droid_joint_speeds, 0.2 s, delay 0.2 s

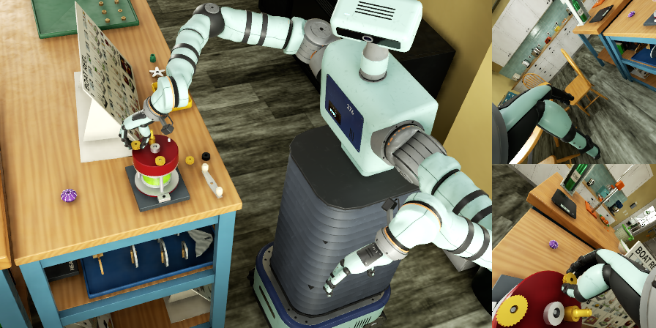R joints 102 48 -83 86 96 -99 121, 628 -141 156, -1 1 -100, 88 -47 -2, 16, tips 14 27 104, 20 56 105, 5 57 105. L joints -26 83 65 123 121 -100 53, 357 449 248, 0 0 -100, -100 0 0, 81, tips 13 10 103, 18 -89 104, 3 -90 105. Torso joints 213. Base. Camera 841 876 1188, -32 -61 -73, -92 39 8

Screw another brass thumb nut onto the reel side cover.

[0.13, -0.29, -0.24, -0.47, 0.56, -0.35, 0.70, 0.79, 0.000, -0.029, 0.006, 0.004, 0.029, 0.006, 0.000, 0.024, 0.006, 0.00, 0.01, 0.00, 0.01, 0.00, 0.00, 0.01, 0.00, 0.000, 0.000, 0.000, 0.000, 0.000, 0.000, 0.000, 0.000, 0.000, 0.000, 0.000, 0.000, 0.00]
